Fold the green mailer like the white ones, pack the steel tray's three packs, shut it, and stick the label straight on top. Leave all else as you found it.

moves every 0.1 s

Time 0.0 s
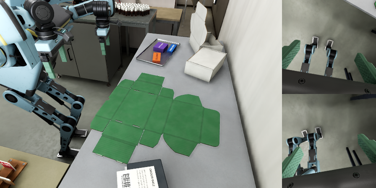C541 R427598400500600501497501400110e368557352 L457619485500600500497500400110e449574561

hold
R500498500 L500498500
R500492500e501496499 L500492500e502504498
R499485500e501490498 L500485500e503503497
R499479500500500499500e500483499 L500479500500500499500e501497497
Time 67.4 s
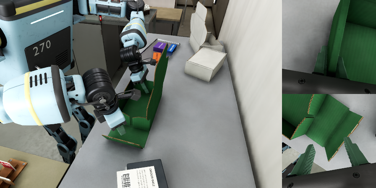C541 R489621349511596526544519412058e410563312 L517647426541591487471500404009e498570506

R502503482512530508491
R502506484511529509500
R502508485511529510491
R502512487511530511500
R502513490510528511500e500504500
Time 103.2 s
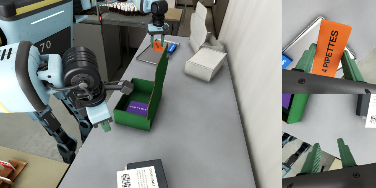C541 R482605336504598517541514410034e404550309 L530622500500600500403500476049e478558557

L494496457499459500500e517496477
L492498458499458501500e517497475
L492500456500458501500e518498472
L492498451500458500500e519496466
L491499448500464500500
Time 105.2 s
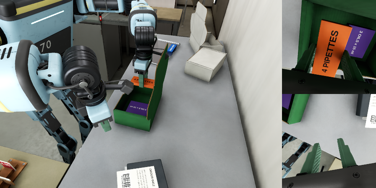C541 R482604336505598517541514410034e404549309 L510623411500600500472500404049e498557487

L502507501
L502515501500499500500
L502522501
L501526500
L500535500
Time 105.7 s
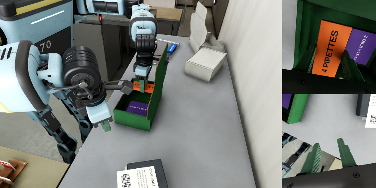C541 R482604336505598517541514410034e404549309 L511631412500600500473500404049e498562487

L500539500e498519495
L500534500e497515495
L500525499e498512496
L500519500
L500513500
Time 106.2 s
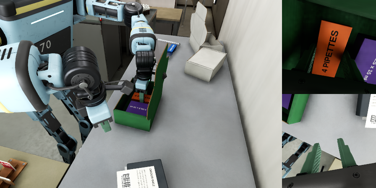C541 R482604336505598517541514410034e404550309 L511648412500600500473500404049e497571485

L501507500
L500505500
L500503500
hold
hold
L500503500500500500513
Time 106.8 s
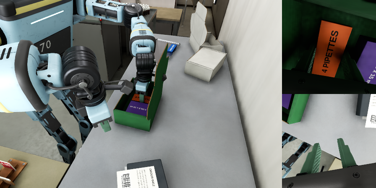C541 R482604336505598517541514410034e404549309 L511650412500600500473500404049e497572484

hold
hold
hold
L500494501
L500480501
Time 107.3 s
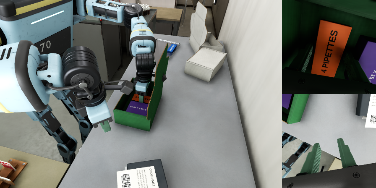C541 R482604336505598517541514410034e404549309 L511649412500600500473500404062e497571485

L500463500
L500451500e503472505
L500451501e502471504
L500457502
L503469512
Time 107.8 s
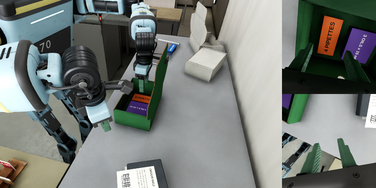C541 R482604336505598517541514410034e404549309 L511626412500600500473500404062e498559488

L509482528
L514491545
L519495560e502495555
L521496567e498495560
L522497570e494497560
